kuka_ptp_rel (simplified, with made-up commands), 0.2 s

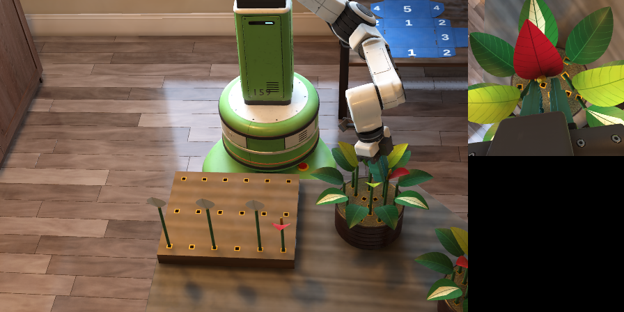R joints -79 56 72 78 -40 -87 -51, 793 376 981, 16 25 -96, 87 -50 1, 15. Torso joints 583. Base. Camera 2089 247 2351, -70 -13 -71, -11 99 -8

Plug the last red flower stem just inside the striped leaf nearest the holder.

PTP_REL {A1 -0.69, A2 1.15, A3 -0.23, A4 3.18, A5 -1.15, A6 -2.71, A7 -1.09}
